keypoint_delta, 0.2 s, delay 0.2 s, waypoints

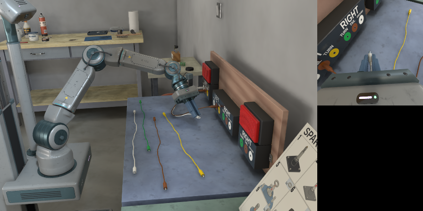R 141 519 1188, 42 74 -53, -78 0 -62, 11. Base. Camera 589, -1 37 93, 100 4 0

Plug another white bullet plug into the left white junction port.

R491494528520501535545501539 B500500500
